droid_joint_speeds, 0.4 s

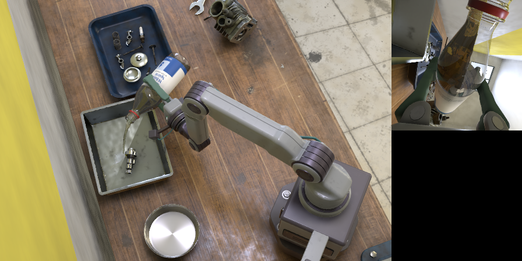R joints 6 80 103 19 -93 -89, 553 -131 131, 90 -43 -1, 0 -1 100, 69. Camera 1 622 1679, 22 -39 -89, -90 -43 -3

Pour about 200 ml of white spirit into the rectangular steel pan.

[0.00, 0.00, 0.00, 0.00, 0.00, 0.00, 0.34]
